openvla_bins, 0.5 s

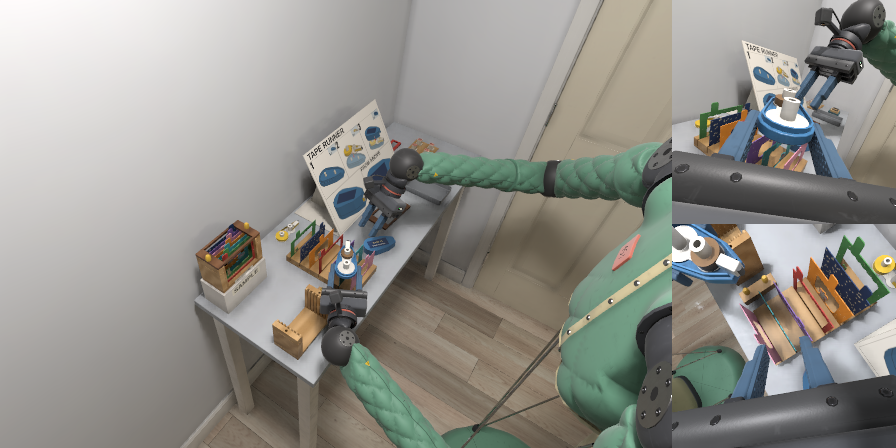R 91 10 1221, -45 80 40, -58 -60 55, 36. L 25 119 1111, 7 -75 66, 100 8 -2, 56. Camera 1048, 4 -70 -71

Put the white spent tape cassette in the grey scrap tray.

95 138 46 129 107 106 84 128 128 128 128 128 128 108
